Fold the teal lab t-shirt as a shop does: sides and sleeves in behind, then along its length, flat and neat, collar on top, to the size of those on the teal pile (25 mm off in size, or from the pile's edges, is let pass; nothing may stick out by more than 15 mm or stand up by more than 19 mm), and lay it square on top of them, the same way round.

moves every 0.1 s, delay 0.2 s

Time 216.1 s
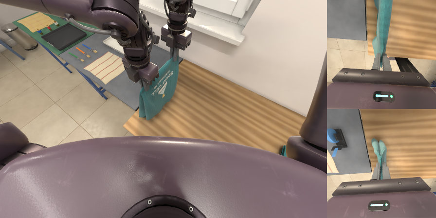C564 R516590359500600500580500440005e560501296 L485590319499600500580500440007e419496292

R515516488 L515516489e514504510
R515517488e519511505 L514516489e515504510
R515517488e519512505 L514517488e515506511
R515517488e516509503 L515517488
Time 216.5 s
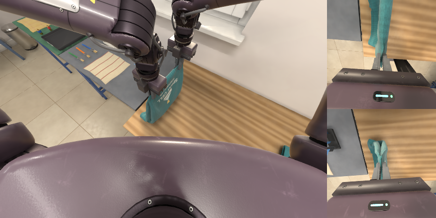C564 R523599354500600500580500440005e568502297 L492598314499600500580501440007e424499296

R514516488 L514517488
R514516488e515511503 L514517489
R514517489e517515504 L514517489
R514517489e516514503 L514517489
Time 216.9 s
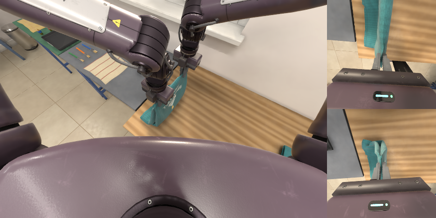C564 R529607349500600500580500440005e577506297 L499607309499600500580501440007e432502301

R514517489 L513517489
R514517488e514513501 L513517488
R514517488e516516501 L513517488
R514517489e514515501 L514517489
